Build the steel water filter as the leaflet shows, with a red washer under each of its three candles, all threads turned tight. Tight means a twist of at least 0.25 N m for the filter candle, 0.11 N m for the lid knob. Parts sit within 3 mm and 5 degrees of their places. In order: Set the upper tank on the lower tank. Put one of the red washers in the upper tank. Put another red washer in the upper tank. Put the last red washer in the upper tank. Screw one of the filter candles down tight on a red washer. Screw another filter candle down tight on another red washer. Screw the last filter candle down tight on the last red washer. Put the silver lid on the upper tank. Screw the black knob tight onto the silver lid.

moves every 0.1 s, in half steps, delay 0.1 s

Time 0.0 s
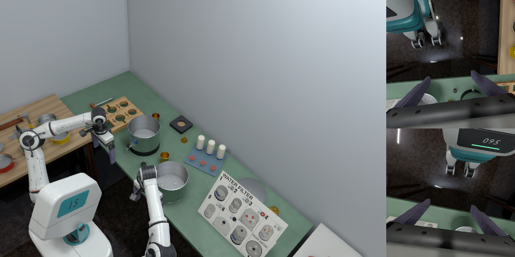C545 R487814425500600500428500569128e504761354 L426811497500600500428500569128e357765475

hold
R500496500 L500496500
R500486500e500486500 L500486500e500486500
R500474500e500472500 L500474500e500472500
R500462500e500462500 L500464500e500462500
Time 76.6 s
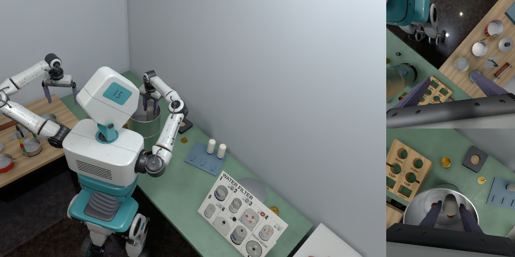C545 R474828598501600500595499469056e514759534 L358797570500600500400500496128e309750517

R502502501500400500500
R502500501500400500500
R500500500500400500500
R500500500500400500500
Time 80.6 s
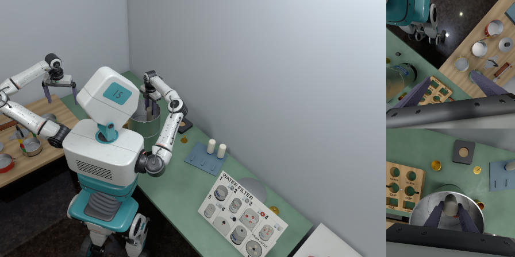C545 R474828598500600500567500426044e513758534 L358797570500600500400500496128e309750517

R499500502501600498500
R499500502501602498500
R499500502501602498500
R499500502501600498500
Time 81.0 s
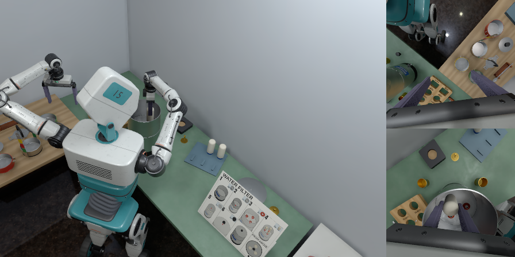C545 R474828598500600500497500400044e512755533 L358797570500600500400500496128e309750517

R499500502501594498512
R499500502501558498500e490486497
R499500502501520498500
hold
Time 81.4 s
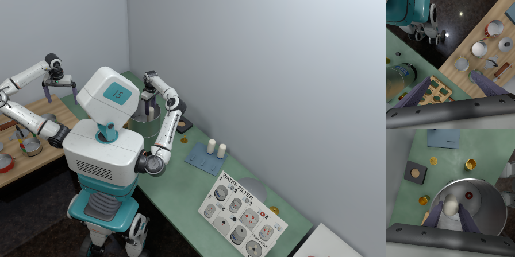C545 R474828598500600500446500416056e510753533 L358797570500600500400500496128e309750517

R501500498500492500500
R501500498500458500500
R500500500498420499500
R502500501498402499500
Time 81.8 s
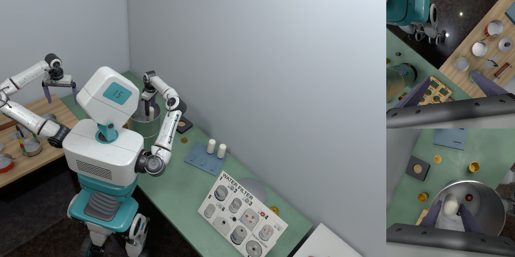C545 R474828598500600500465500406056e510753533 L358797570500600500400500496128e309750517

R500500500500400500500
R500500500500400500500
R500500500500400500500
R502500501500400500500
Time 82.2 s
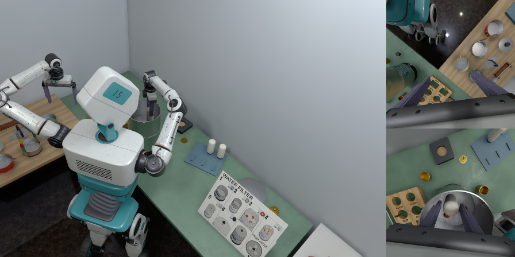C545 R474828598501600500539500408056e512756534 L358797570500600500400500496128e309750517

R502500501500400500500
R500500500500398500500
R500500500500398500500
R500500500500400500500e503504500
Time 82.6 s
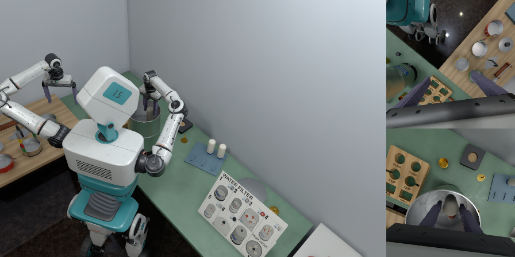C545 R474828598500600500592500461056e514759534 L358797570500600500400500496128e309750517

R500500500500400500500
R500500500501400498500
R500500500500400500500
R498500499498400499500
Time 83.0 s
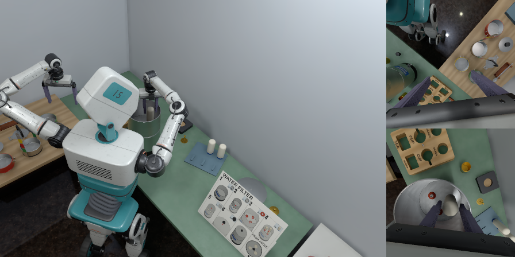C545 R474828598501600501594499535056e515761535 L358797570500600500400500496128e309750517

R500500500500400500500
R500500500500398500500
R500500500500398500500
R500500500498400499500
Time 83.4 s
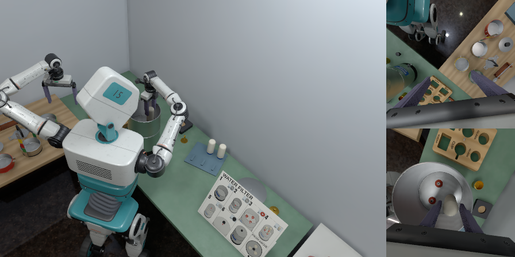C545 R474828598500600501544499590056e516763535 L358797570500600500400500496128e309750517

R500500500498400499500
R500502500500400500500
R500500500500400500500
R500500500500400500500
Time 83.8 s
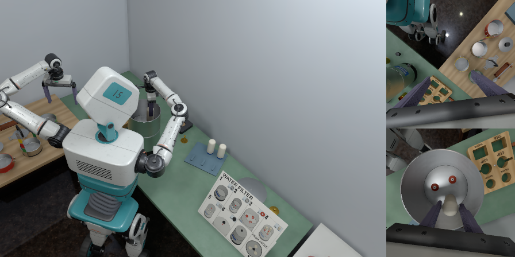C545 R474828598500600501470499595056e516766536 L358797570500600500400500496128e309750517

R500500500500406500500e499500502
R500502500498442499500
R500500500498480499500
R498500499500496500500
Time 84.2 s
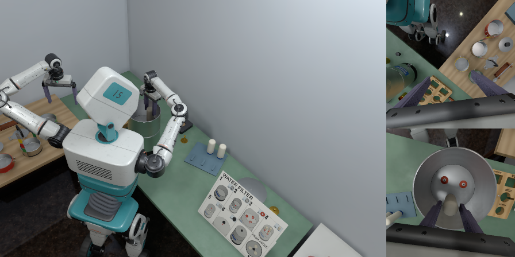C545 R474828598500600500425500566056e516766536 L358797570500600500400500496128e309750517

R500500500500500500481
hold
R500500500
hold
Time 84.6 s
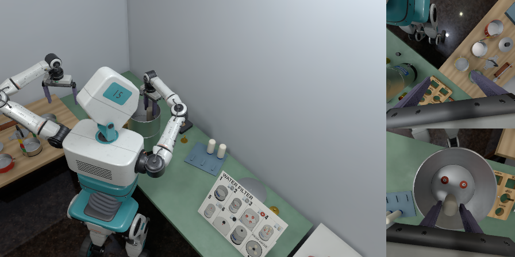C545 R474828598500600500425500566056e516767536 L358797570500600500400500496128e309750517

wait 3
R499500502502500501492
hold
hold
R499500502502542501500
R499500502502584501500
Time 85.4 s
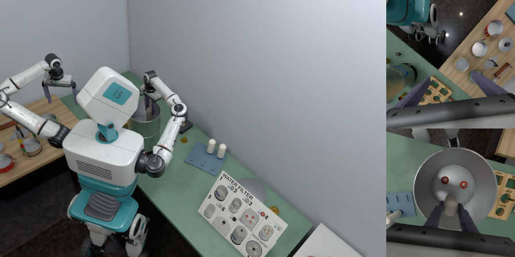C545 R474828598500600500427500569044e516767536 L358797570500600500400500496128e309750517

R499502502502600501500
R499502502503600500500
R499502502503600500500
R499502502503602500500
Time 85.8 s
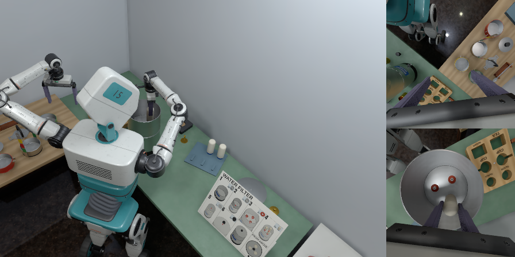C545 R474828598500600500493500600044e515765536 L358797570500600500400500496128e309750517

R499502502503602500500
R499502502503600500500
R499502502503600500500e498484496
R499502502503600500500
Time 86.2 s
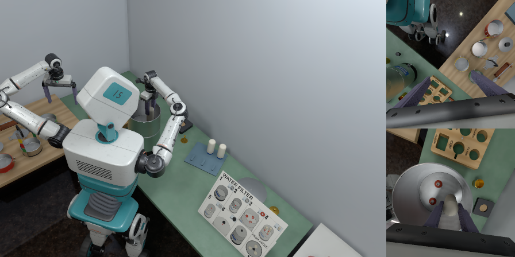C545 R474828598500600500564500577044e515764536 L358797570500600500400500496128e309750517

R499502502501600498500
R499502502501600498500
R500502500501602498500
R500502500501602498500
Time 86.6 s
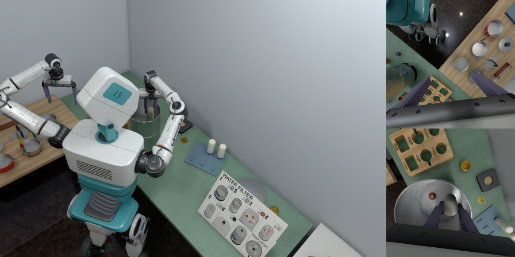C545 R474829598500600500599500512044e514761535 L358797570500600500400500496128e309750517

R500502500501600498500
R499502502501600498500
R499502502501600498500
R500502500501600498500e488480499
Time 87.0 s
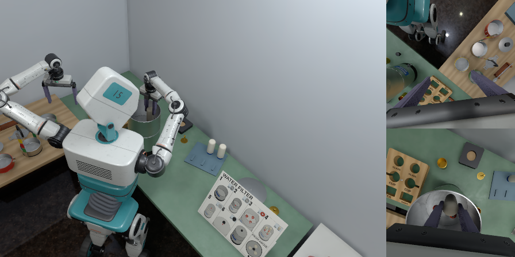C545 R474829598500600500580500440044e514759534 L358797570500600500400500496128e309750517

R500502500500602497500
R500502500500602497500
R500502500500600497500
R500502500498600499500
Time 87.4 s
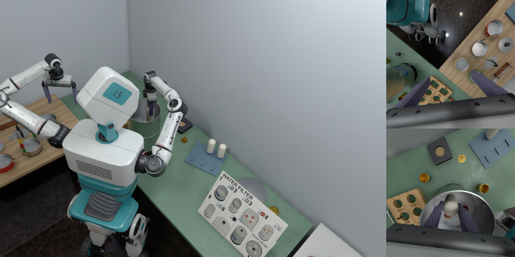C545 R474829598500600500516500401044e512756533 L358797570500600500400500496128e309750517

R500502500500600500500
R499502502500594500512
R499502502500560500500
hold
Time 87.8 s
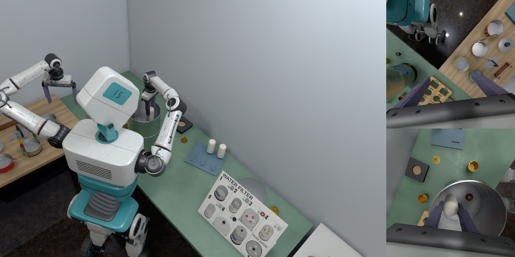C545 R474829598500600500449500414044e511753533 L358797570500600500400500496128e309750517

hold
R500500500498492499500
R501498498498458499500
R500498500500420500500
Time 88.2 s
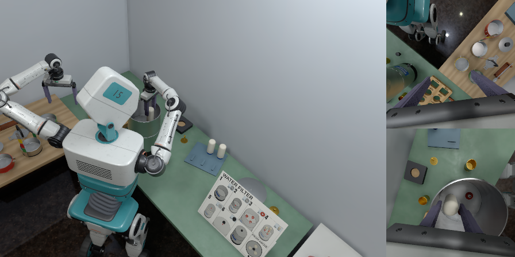C545 R474829598500600500451500413056e510753533 L358797570500600500400500496128e309750517

R502498501500402500500
R503500500500400500500
R500500500500400500500
R500500500500400500500
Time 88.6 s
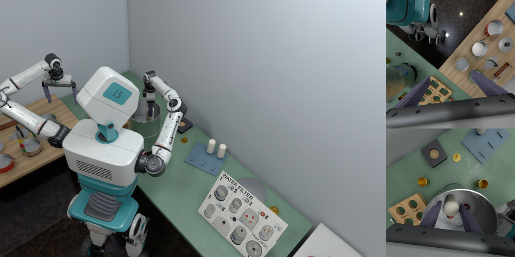C545 R474829598500600500521500402056e512756534 L358797570500600500400500496128e309750517

R500500500500400500500
R500500500500400500500
R500500500500398500500e504506501
R500500500500398500500
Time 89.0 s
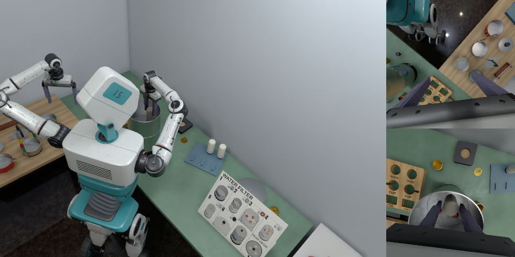C545 R474829598500600500583500444056e514759534 L358797570500600500400500496128e309750517

R500500500500400500500
R500500500500400500500
R500500500500400500500
R500500500500400500500
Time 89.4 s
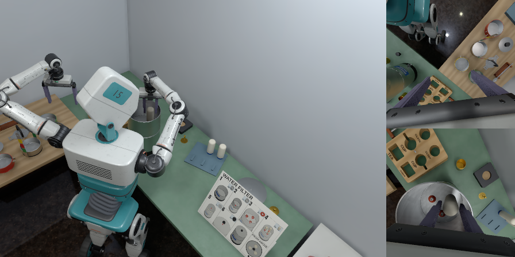C545 R474828598500600500599500516056e515761535 L358797570500600500400500496128e309750517

R500500500501400498500
R500500500500400500500
R500500500498398499500
R502500501498398499500
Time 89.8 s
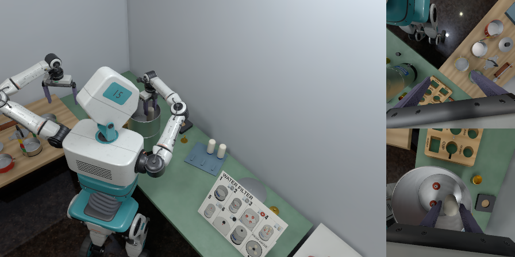C545 R474829598500600501560499580056e516763535 L358797570500600500400500496128e309750517

R499500502500400500500
R500502500500400500500e502502501
R500500500500400500500
R498500499500400500500
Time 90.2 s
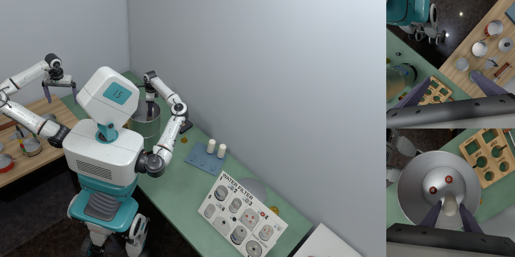C545 R474829598500600501489499599056e516765536 L358797570500600500400500496128e309750517

R498500499498400499500
R500500500498406499500
R500500500500440500500
hold
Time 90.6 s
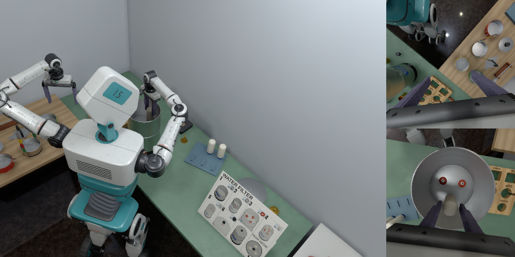C545 R474829598500600500427500569056e516767536 L358797570500600500400500496128e309750517

hold
R500500500500500500481
hold
hold
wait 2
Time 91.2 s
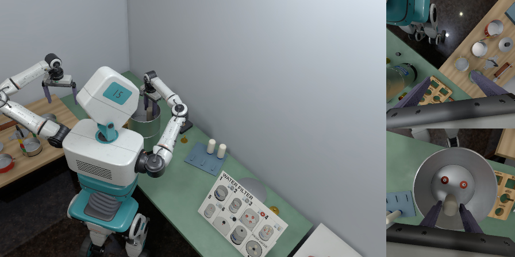C545 R474829598500600500425500566046e517767536 L358797570500600500400500496128e309750517

hold
hold
R499500502500500500492
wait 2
R499500502500544500500
R500502500500588500500
R500502500500604500500
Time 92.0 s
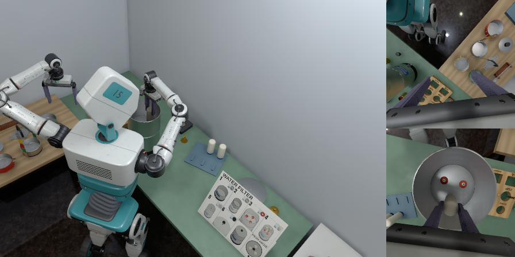C545 R474829598500600500433500575044e516767536 L358797570500600500400500496128e309750517

R499504502500606500500
R499504502500606500500
R499504502502606501500e498486496
R499506502502604501500
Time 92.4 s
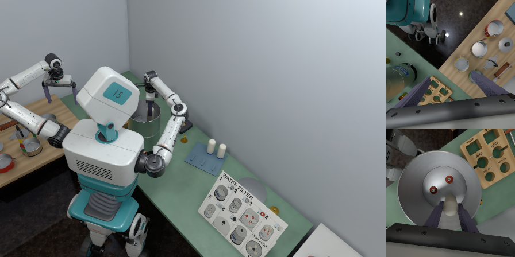C545 R474829598500600500506500600044e516766536 L358797570500600500400500496128e309750517

R499506502502604501500
R499506502503606500500
R499508502503606500500
R499508502503604500500
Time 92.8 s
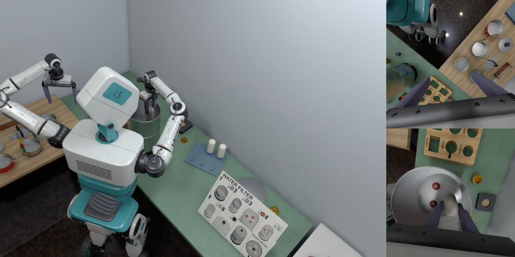C545 R474829598500600500576500565044e515763535 L358797570500600500400500496128e309750517

R500508500503604500500
R500510500501604498500
R500510500501604498500
R500510500501606498500e494486498
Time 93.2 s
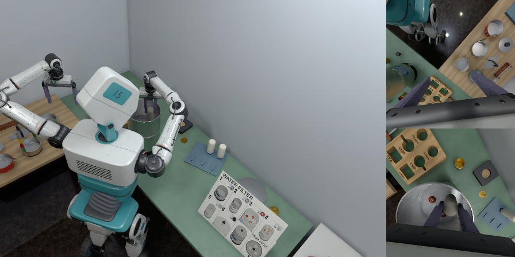C545 R474829598500600500600500493044e514761535 L358797570500600500400500496128e309750517

R500512500501606498500e492484497
R500512500501604498500e492486497
R500512500501604498500
R500514500500606500500
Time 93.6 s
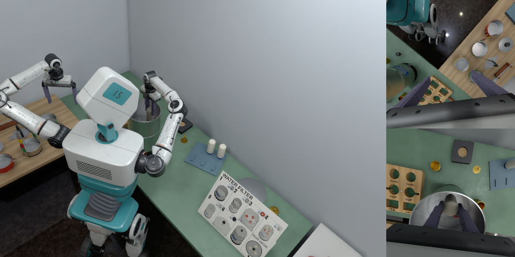C545 R474829598500600500565500424044e513758534 L358797570500600500400500496128e309750517

R500514500500598500500
R500516500500566500500
R500518500500530500500
R499518502500514500500
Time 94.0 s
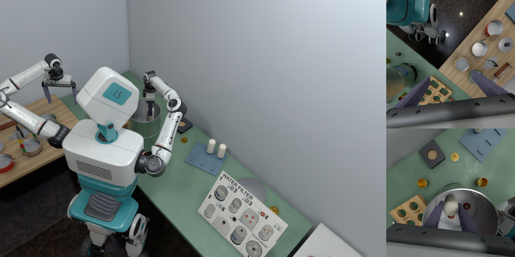C545 R474829598500600500503500400044e512756534 L358797570500600500400500496128e309750517

R499518502500510500500
R500518500500510500500
R500518500500510500500
R500518500500510500500
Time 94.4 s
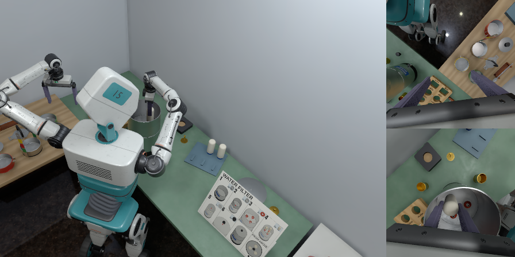C545 R474829598500600500493500400044e511756534 L358797570500600500400500496128e309750517

R500518500500510500500
R499518502500512500500
R499518502500512500500
hold
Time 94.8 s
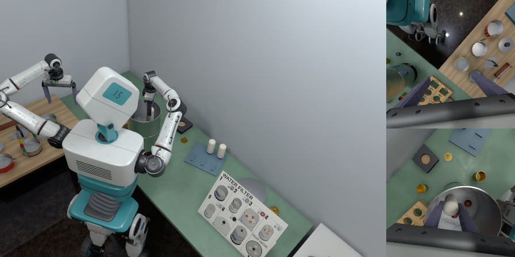C545 R474829598500600500486500401044e511755534 L358797570500600500400500496128e309750517

hold
R500514500
R500510500
R498510499500504500500
R500510497500506500500
R498510496500508500500
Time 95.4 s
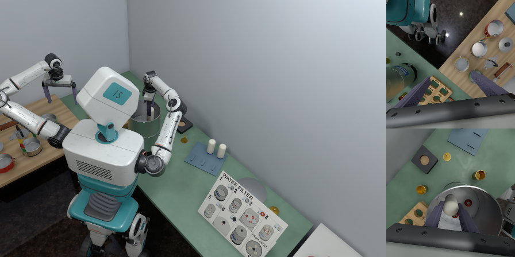C545 R474829598500600500484500401044e511755533 L358797570500600500400500496128e309750517

R498510496500508500500
hold
hold
R500500500500500500500
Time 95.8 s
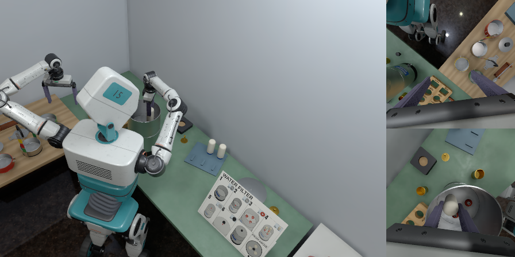C545 R474829598500600500480500402044e512755533 L358797570500600500400500496128e309750517

hold
hold
hold
R500500500500500500512
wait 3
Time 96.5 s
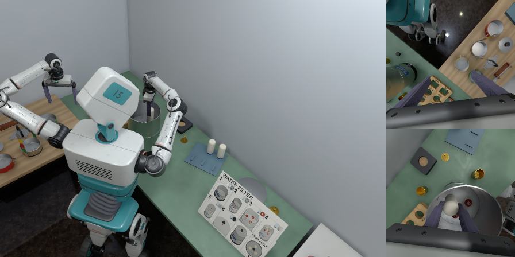C545 R474829598501600500480500402050e512754533 L358797570500600500400500496128e309750517

hold
R500490500
R498474499500502500500
R497452498
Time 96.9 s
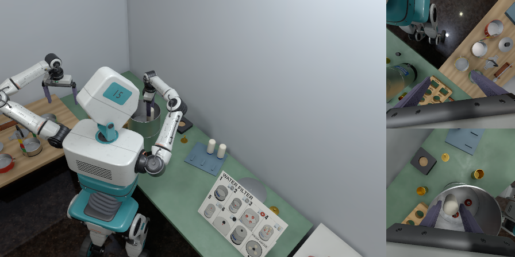C545 R474827598501600500480500402056e512754533 L358797570500600500400500496128e309750517

R498434499
R508436499500498500500
R521448496500496500500
R547464492500486500500
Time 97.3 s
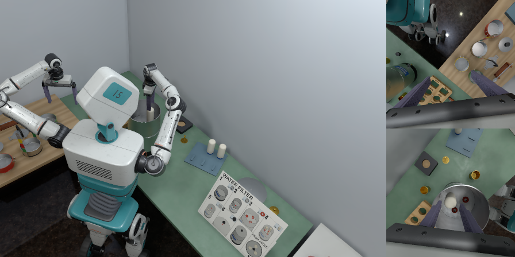C545 R475814597500600500480500402056e510750531 L358797570500600500400500496128e309750517

R577476487500474500500
R600492482498456499500
R612504481498440499500
R614516481497430500500
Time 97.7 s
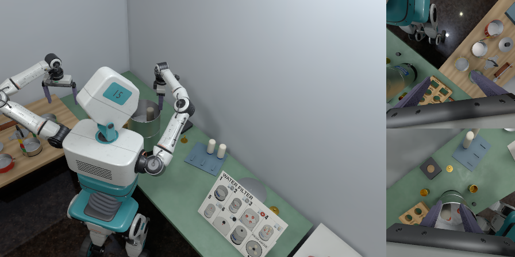C545 R493810594501600500506500400056e520748526 L358797570500600500400500496128e309750517

R616522479500428500503
R614526478500428500500
R613528479498426499505
R612534481498426499500
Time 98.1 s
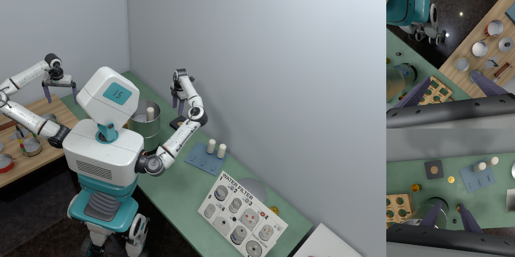C545 R518815589500600500557500418059e537753518 L358797570500600500400500496128e309750517

R610538483500428500500e547526466
R609540481500428500500
R609542481501426498500
R606548482501426498500
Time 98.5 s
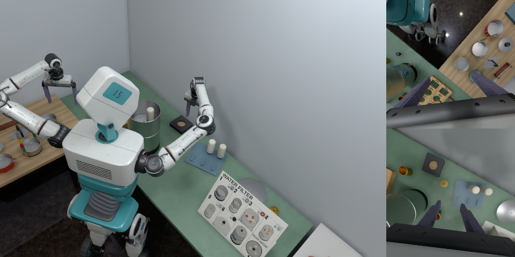C545 R542823585500600500591500459061e548760511 L358797570500600500400500496128e309750517

R606552482500428500500
R602558484498432499500
R595562483500438497500
R575564488501454498500
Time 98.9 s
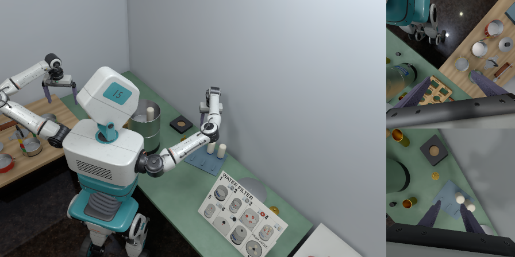C545 R565836581500600500599500511061e554768507 L358797570500600500400500496128e309750517

R556566490501474498500
R531566496501488498500
R511566499
R502556501500498500500
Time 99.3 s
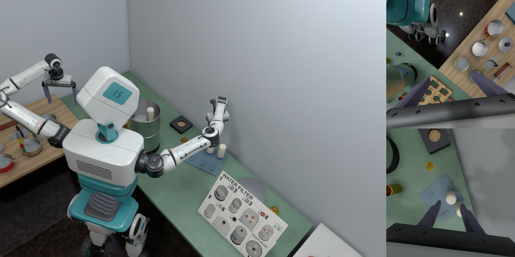C545 R575850580500600500596500528061e556776507 L358797570500600500400500496128e309750517

R500542500
R500522500
R500508500
hold
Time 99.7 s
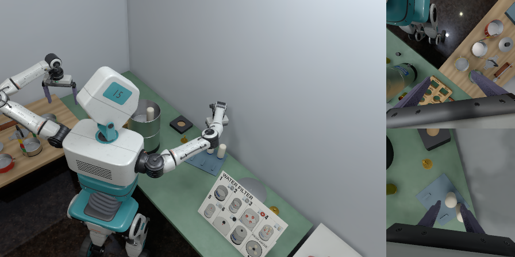C545 R575858580500600500596500529061e556780508 L358797570500600500400500496128e309750517

hold
R500508500500492500500
R500516500500484500500
R500520500500476500500
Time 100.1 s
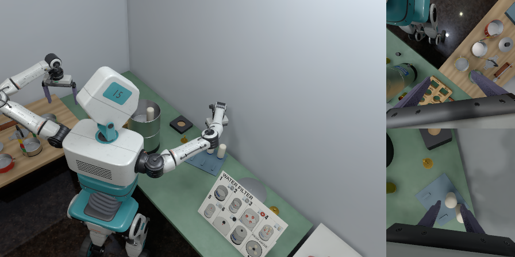C545 R575859579500600500594500533061e556781508 L358797570500600500400500496128e309750517

R502518501500472500500
R502518501500474500500
R500522503500480500500
R499532502500490500500
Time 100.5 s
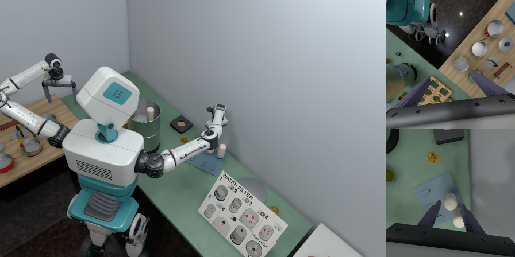C545 R576863580500600500587500550061e555783508 L358797570500600500400500496128e309750517

R500540500
R501536498
R500526500
R500514500
